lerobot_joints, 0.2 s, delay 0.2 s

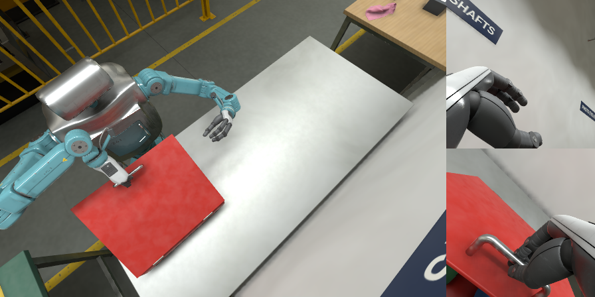R joints 132 27 -80 120 95 -98 92, 407 -59 287, -13 -1 -99, 99 2 -13, 0, tips 15 41 123, 21 51 126, 5 50 123. L joints 21 50 14 112 141 -40 -9, 490 272 335, 12 -99 -3, -76 -8 -65, 44, tips 15 -17 124, 22 -76 125, 4 -76 125. Torso joints 209. Base. Camera 812 112 1039, -32 21 -92, 63 77 -4
{"right_j1.pos": 132.5, "right_j2.pos": 26.9, "right_j3.pos": -80.5, "right_j4.pos": 119.9, "right_j5.pos": 95.4, "right_j6.pos": -97.8, "right_j7.pos": 92.1, "right_grip.pos": 0, "right_thumb_x.pos": 14.9, "right_thumb_y.pos": 40.9, "right_thumb_z.pos": 123.4, "right_index_x.pos": 21.1, "right_index_y.pos": 51.3, "right_index_z.pos": 125.7, "right_middle_x.pos": 4.6, "right_middle_y.pos": 49.9, "right_middle_z.pos": 123.4, "left_j1.pos": 21.1, "left_j2.pos": 49.7, "left_j3.pos": 14.3, "left_j4.pos": 112.0, "left_j5.pos": 141.0, "left_j6.pos": -40.4, "left_j7.pos": -8.9, "left_grip.pos": 46, "left_thumb_x.pos": 15.1, "left_thumb_y.pos": -17.2, "left_thumb_z.pos": 124.5, "left_index_x.pos": 21.6, "left_index_y.pos": -76.0, "left_index_z.pos": 125.4, "left_middle_x.pos": 3.9, "left_middle_y.pos": -76.5, "left_middle_z.pos": 124.9, "t1.pos": 209.2, "forward.pos": 0.0, "left.pos": 0.0, "turn_left.pos": 0.0}

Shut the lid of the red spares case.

{"right_j1.pos": 127.0, "right_j2.pos": 27.5, "right_j3.pos": -81.7, "right_j4.pos": 125.1, "right_j5.pos": 98.1, "right_j6.pos": -95.7, "right_j7.pos": 96.6, "right_grip.pos": 0, "right_thumb_x.pos": 16.6, "right_thumb_y.pos": 63.8, "right_thumb_z.pos": 112.9, "right_index_x.pos": 19.2, "right_index_y.pos": 32.3, "right_index_z.pos": 116.9, "right_middle_x.pos": 4.7, "right_middle_y.pos": 47.6, "right_middle_z.pos": 122.1, "left_j1.pos": 20.9, "left_j2.pos": 49.7, "left_j3.pos": 14.4, "left_j4.pos": 112.1, "left_j5.pos": 141.0, "left_j6.pos": -40.3, "left_j7.pos": -8.9, "left_grip.pos": 46, "left_thumb_x.pos": 15.3, "left_thumb_y.pos": -17.3, "left_thumb_z.pos": 124.5, "left_index_x.pos": 21.6, "left_index_y.pos": -76.1, "left_index_z.pos": 125.4, "left_middle_x.pos": 3.9, "left_middle_y.pos": -76.5, "left_middle_z.pos": 124.9, "t1.pos": 209.5, "forward.pos": 0.0, "left.pos": -0.1, "turn_left.pos": 0.0}
